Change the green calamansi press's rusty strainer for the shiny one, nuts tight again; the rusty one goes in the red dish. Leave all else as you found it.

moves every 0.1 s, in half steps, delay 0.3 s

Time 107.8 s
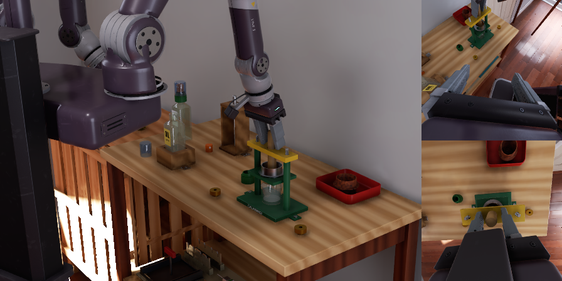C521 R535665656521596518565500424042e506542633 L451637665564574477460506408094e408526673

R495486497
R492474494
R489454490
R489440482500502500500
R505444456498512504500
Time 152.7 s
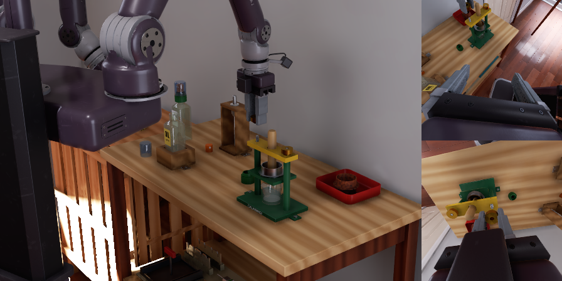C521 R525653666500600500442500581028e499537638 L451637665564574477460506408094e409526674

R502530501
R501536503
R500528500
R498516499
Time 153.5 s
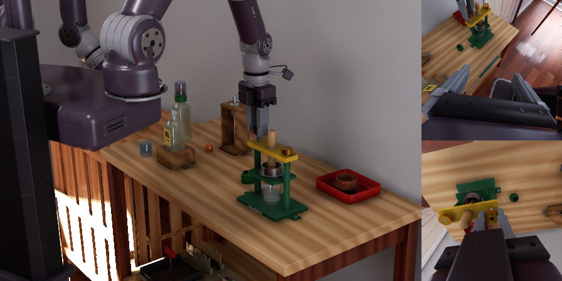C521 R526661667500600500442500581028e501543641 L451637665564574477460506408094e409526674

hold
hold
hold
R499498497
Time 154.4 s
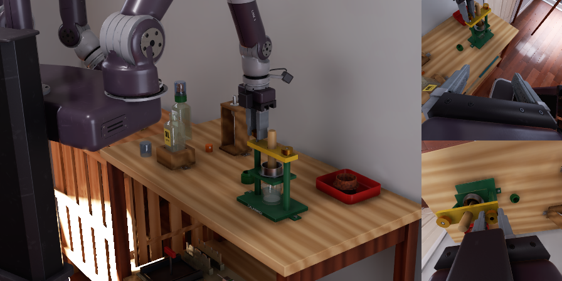C521 R526663667500600500442500581028e502545641 L451637665564574477460506408094e409526674

R498506499
R499504497500506500500
R499500497501546503500
R499500497503588503500
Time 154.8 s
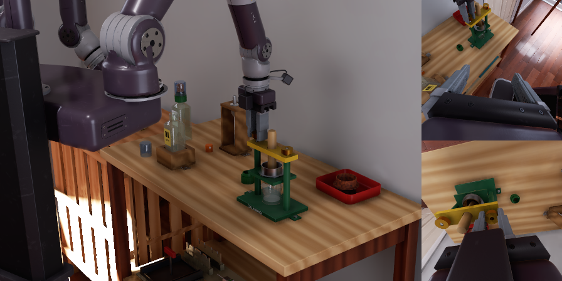C521 R526664667500600500442500581028e502546642 L451637665564574477460506408094e409526674

R499500497503608503500
R499500497503610503500
R499500497505612504500
R499500497505610504500
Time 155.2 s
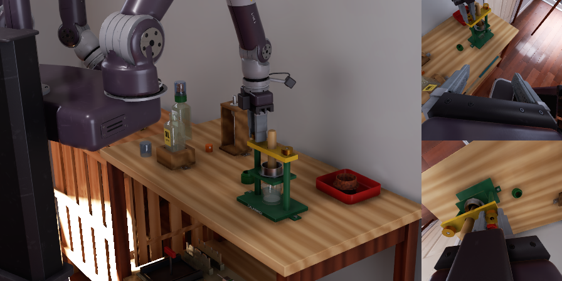C521 R526665667500600500463500593027e502546642 L450637665564573477460506408094e409526674

R499500497504612502500
R499500497504614502500
R499500497504612502500
R499500497504610502500
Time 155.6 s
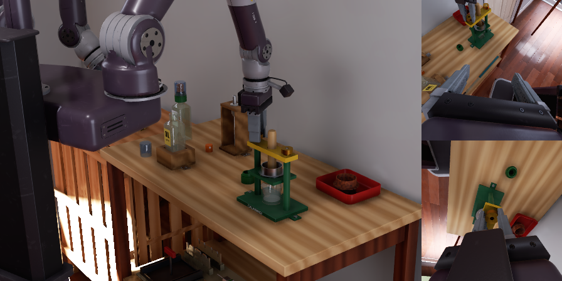C521 R526665667500600499551501586027e502546642 L450637665564573477460506408094e409526674

R499500497504612502500
R499500497504612502500
R499500497504612502500
R499500497503610503500
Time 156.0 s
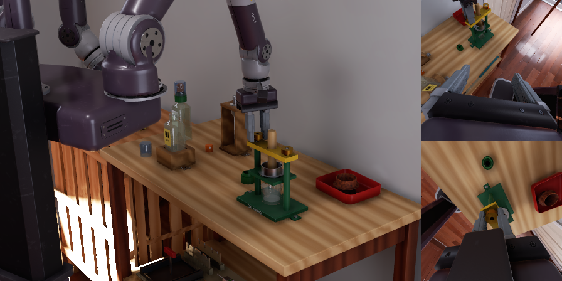C521 R526665667500600499598500519027e502546642 L450637665564573477460506408094e409526674

R499500497503610503500
R499500497503612503500
R499500497505612504500
R499500497505612504500
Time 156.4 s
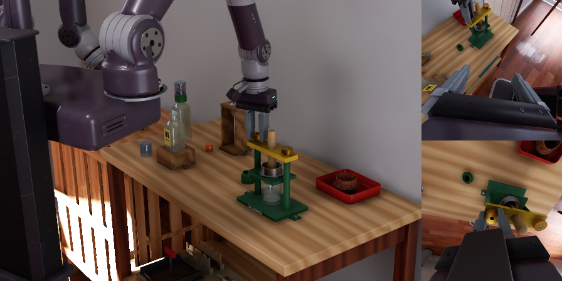C521 R526665667501600499580499440027e502546642 L450637665564573477460506408094e409526674

R499500497503610503500
R499500497504612502500
R499500497505612503500
R499500497505612503500
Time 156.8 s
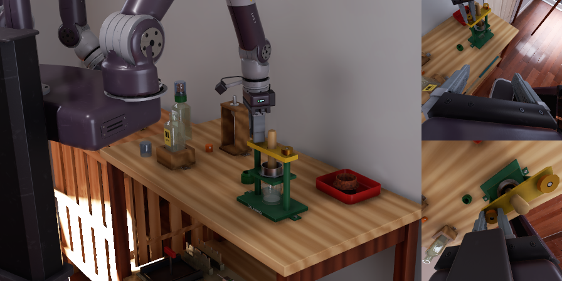C521 R526665667500600499519499402027e502546642 L450637665564573477460506408094e409526674

R499500497504610502500
R499500497504612502500
R499500497504612502500
R499500497504614502500
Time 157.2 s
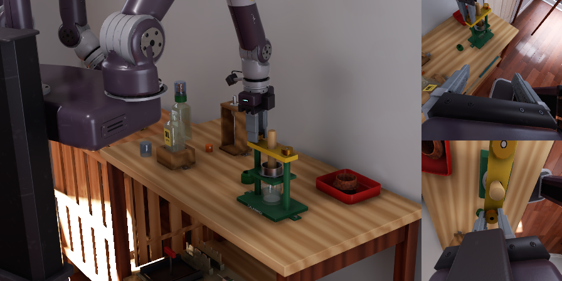C521 R526665667500600499432499427027e502546643 L451637665564573477460506408094e409526674

R499500497504612502500
R499500497503604503500
R499500497503566503500
R497500497502524501500
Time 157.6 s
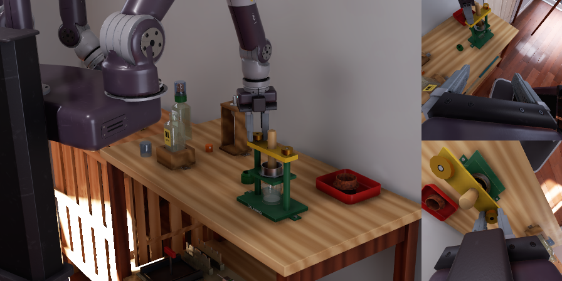C521 R526665667500600499400500501027e502546643 L451637665564573477460506408094e409526674

hold
hold
R497500497500452500511
R497500497498406499500
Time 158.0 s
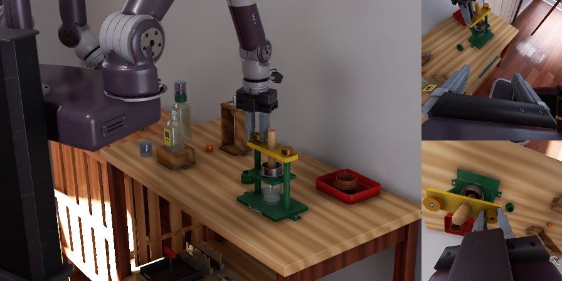C521 R526665667500600500413500549027e503546642 L450637665564573477460506408094e409526674

R499500497499388497500
R500498500499386497500
R498496499499388497500
R498496499499390497500
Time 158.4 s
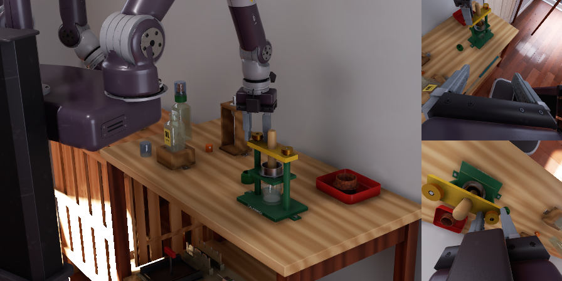C521 R526665667500600500404500529038e503546642 L451637665564574477460506408094e409526674

R498498499499390497500
R498498499498390499500
R496498498498388499500
R499498497499388497500
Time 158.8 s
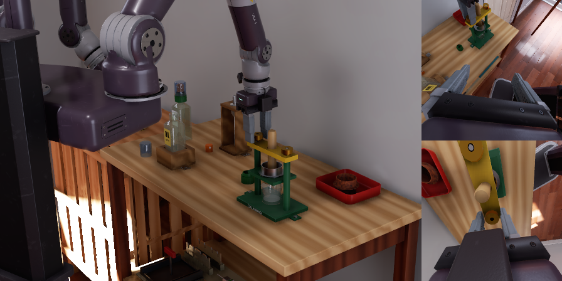C521 R526665667500600500415500447038e502546642 L451637665564574477460506408094e409526674

R499498497499390497500
R498498499499390497500
R498498499499388497500
R498498499497390497500
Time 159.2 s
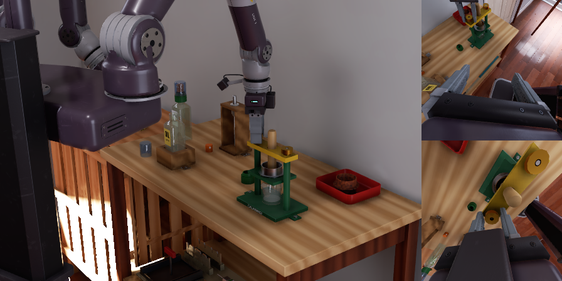C521 R526665667500600500493500400038e502546642 L451637665564574477460506408094e409526674

R498498499497390497500
R496498498499390497500
R497498497499390497500
R499498497499388497500
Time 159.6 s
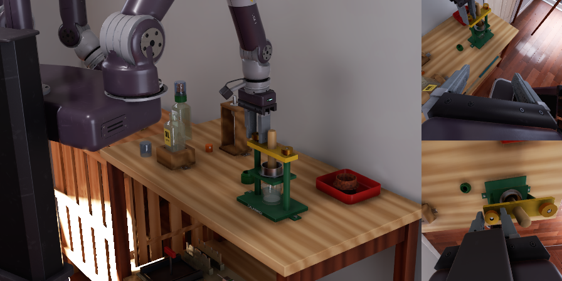C521 R526665667500600500569500427038e502546642 L451637665564574477460506408094e409526674

R498498499499390497500
R498498499497390497500
R498498499497390497500
R498498499499388497500
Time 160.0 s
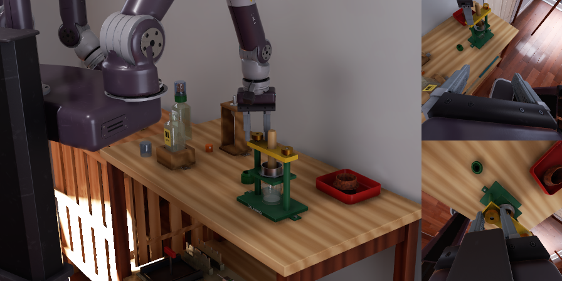C521 R526665667500600500600500503038e502546642 L451637665564574477460506408094e409526674

R499496497499388497500
R499496497499390497500
R498498499499388497500
R498498499499390497500
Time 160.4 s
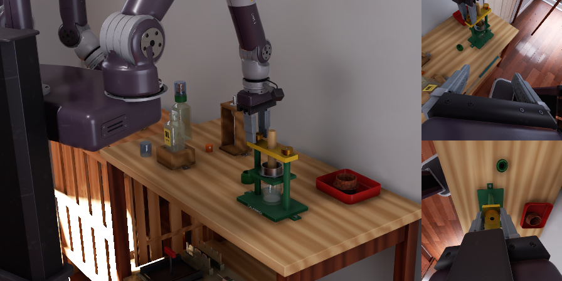C521 R526665667500600500565500576038e502546642 L451637665564574477460506408094e409526674

R498498499499388497500
R498498499499396497500
R498498499499436497500
hold
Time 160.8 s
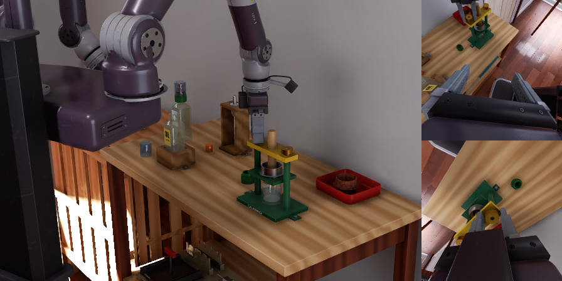C521 R526665667500600500488500599038e502546642 L451637665564574477460506408094e409526674

R499498497500496500500
hold
R498498499
hold
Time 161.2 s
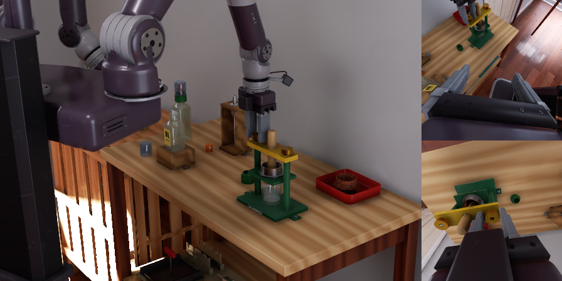C521 R526665667500600500442500581038e502546642 L451637665564574477460506408094e409526674

hold
hold
R496498498
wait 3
R498498499502546501462
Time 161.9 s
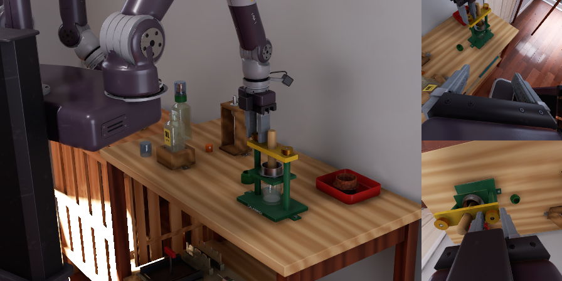C521 R526665667500600500442500581038e502546642 L451637665564574477460506408094e409526674

R498498499502594501500
R498498499501610503500
R498498499501610503500
R499498497503612503500
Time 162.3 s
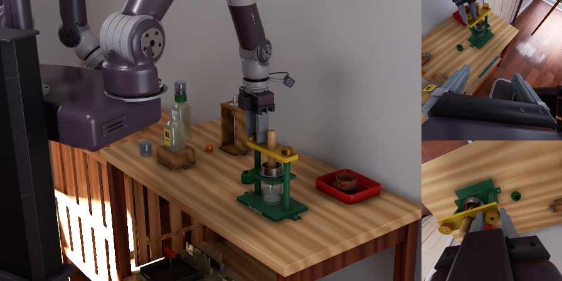C521 R526665667500600501462499593028e502546642 L451637665564574477460506408094e409526674

R499498497503612503500
R499498497503612503500
R499498497504610502500
R499498497504612502500
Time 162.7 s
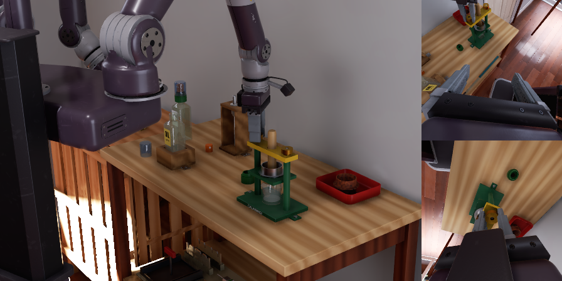C521 R526665667501600500533500594027e502546642 L451637665564573477460506408094e409526674

R497498497504612502500
R497498497504612502500
R497498497504612502500
R497498497504612502500
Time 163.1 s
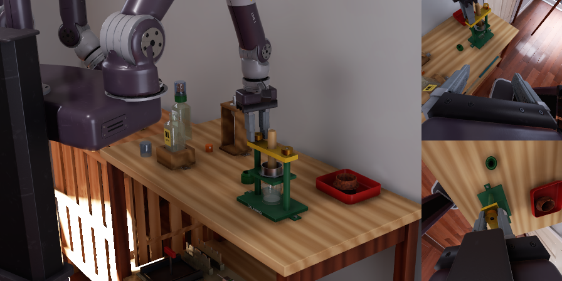C521 R526665667500600499592500539027e502546642 L451637665564573477460506408094e409526674

R497498497503610503500
R497498497503612503500
R497498497503614503500
R496498498503610503500
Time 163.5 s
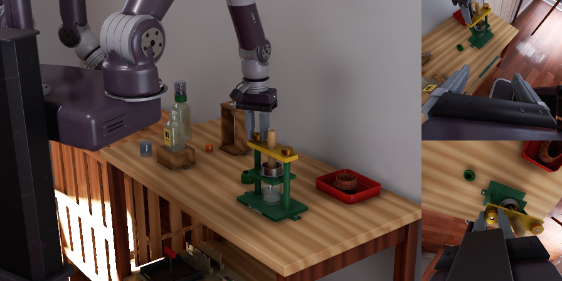C521 R526665667501600499586499449027e502546642 L451637665564574477460506408094e409526673

R496498498505610504500
R496498498505612504500
R496498498505612504500
R496498498505610503500
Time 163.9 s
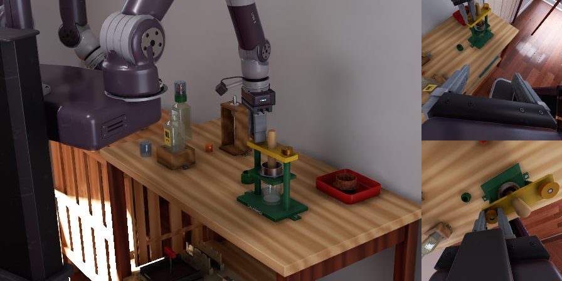C521 R526665667501600498519498402027e502546643 L451637665564574477460506408094e409526674

R496498498505610503500
R496498498504610502500
R496498498504612502500
R496498498504612502500
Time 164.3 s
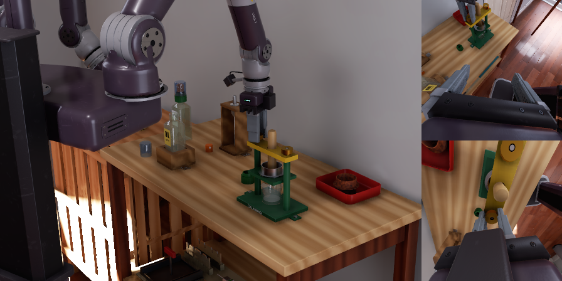C521 R526665667500600499440499420027e502546642 L451637665564574477460506408094e409526674

R496498498504610502500
R496498498504610502500
R498498499504602502500
R498498499502564501500
